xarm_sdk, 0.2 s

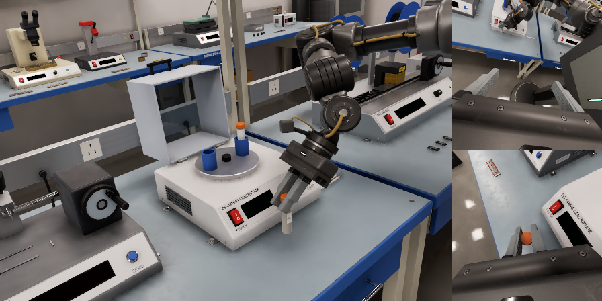R 495 -458 121, 66 -17 -73, -25 -97 0, 18. L 416 43 412, -26 -73 -63, -97 19 18, 110. Camera 971 3 545, -55 -72 -41, -77 64 -9
right.set_servo_cartesian([494.7, -457.5, 120.7, -179.6, -42.8, -14.8])
right.set_gripper_position(141)
left.set_servo_cartesian([416.2, 42.6, 412.3, 164.2, -48.8, -88.8])
left.set_gripper_position(850)

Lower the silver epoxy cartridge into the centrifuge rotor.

right.set_servo_cartesian([489.3, -471.5, 172.5, -179.8, -42.6, -14.9])
right.set_gripper_position(0)
left.set_servo_cartesian([415.7, 42.9, 412.5, 164.2, -48.9, -88.8])
